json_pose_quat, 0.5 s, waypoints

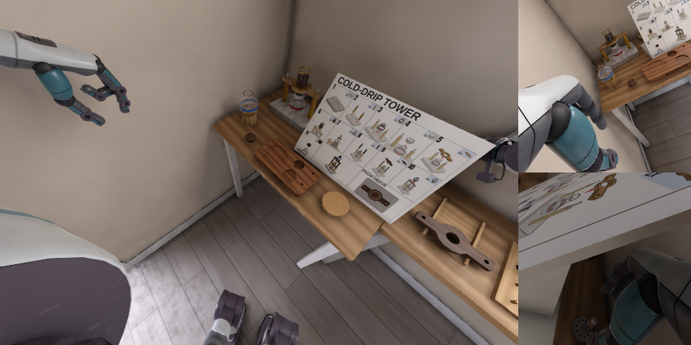R 769 -358 78, 24 2 -97, 72 67 19, 69, tips 21 13 153, 30 103 155, 6 103 155. L 420 479 293, 0 0 -100, -94 35 0, 22, tips 21 -29 154, 22 -87 155, 9 -55 93. Base. Camera 220 25 555, 52 19 -83, 35 -94 0
{"right": {"position": [0.769, -0.358, 0.078], "rotation": [0.105, 0.404, 0.907, 0.060], "gripper": 0.069, "thumb": [0.021, 0.013, 0.153], "index": [0.030, 0.103, 0.155], "middle": [0.006, 0.103, 0.155]}, "left": {"position": [0.420, 0.479, 0.293], "rotation": [0.001, -0.571, 0.821, 0.000], "gripper": 0.022, "thumb": [0.021, -0.029, 0.154], "index": [0.022, -0.087, 0.155], "middle": [0.009, -0.055, 0.093]}, "base": [0.000, 0.000, 0.000]}

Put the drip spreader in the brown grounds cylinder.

{"right": {"position": [0.769, -0.360, 0.045], "gripper": 0.038, "thumb": [0.022, 0.030, 0.153], "index": [0.030, 0.085, 0.155], "middle": [0.006, 0.085, 0.155]}, "left": {"position": [0.419, 0.479, 0.293], "gripper": 0.021, "thumb": [0.022, -0.029, 0.154], "index": [0.023, -0.086, 0.155]}}
